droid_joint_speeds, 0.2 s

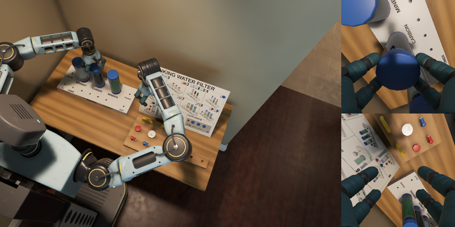R joints 118 55 -103 103 -72 97 79, 460 -244 311, 0 0 -100, -85 52 -1, 51, tips 19 -34 131, 19 33 131, -19 34 131, -19 -33 131. L joints 99 21 -102 70 -79 85 -161, 561 101 197, 0 0 -100, -88 48 0, 44, tips 19 30 131, 19 -30 131, -19 -27 131, -19 27 131. Torso joints 680. Base. Camera -35 -456 1322, 41 9 -91, 36 -93 8

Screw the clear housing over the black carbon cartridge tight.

[0.00, 0.00, 0.00, 0.00, 0.00, 0.00, 0.00, 0.54, 0.000, 0.000, 0.000, 0.000, 0.000, 0.000, 0.000, 0.000, 0.000, 0.000, 0.000, 0.000, 0.00, -0.01, 0.00, -0.01, 0.01, 0.01, 0.08, 0.61, 0.001, 0.037, 0.007, 0.000, -0.051, 0.008, 0.000, -0.051, 0.009, 0.000, 0.057, 0.010, 0.000, 0.000, 0.000, 0.00]
